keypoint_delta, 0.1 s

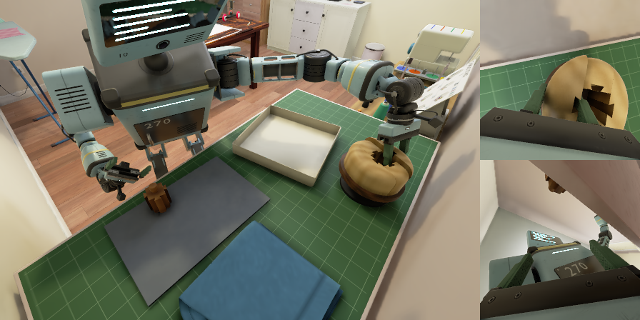R -398 582 552, 71 -69 -15, 70 66 28, 110. L 486 493 487, 14 91 -38, -93 -1 -37, 51. Base. Camera 1416, 0 71 70, 100 1 0

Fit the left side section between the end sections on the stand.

R500500500 L499503500508500504490500497 B500500500
